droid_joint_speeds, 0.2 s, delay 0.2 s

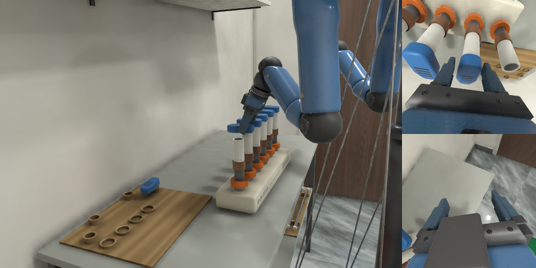R joints 24 -3 131 0 -83 0, 489 -398 342, 65 -29 -71, -40 -91 0, 94. L joints -22 -18 137 -18 -103 45, 358 174 257, 34 19 -92, -48 88 0, 57. Torso joints 795. Base. Camera -453 918 542, 80 -54 -27, -57 -82 -5

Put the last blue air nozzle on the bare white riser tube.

[0.00, 0.00, 0.00, 0.00, 0.00, 0.00, 0.00, -0.02, 0.22, 0.20, -0.30, -0.34, 0.02, 0.39, 0.000, 0.000, 0.000, 0.00]
